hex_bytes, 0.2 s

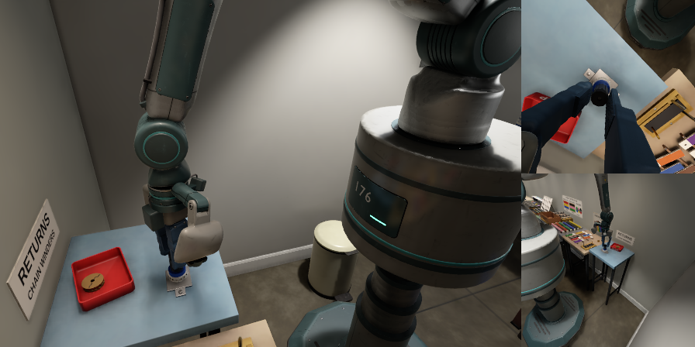R -142 430 429, 0 100 0, 69 0 -72, 27. Base. Camera 496, 2 49 87, 100 -3 0

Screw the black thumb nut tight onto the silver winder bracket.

7FE7FD8057FD7FC7F6DD2800800800
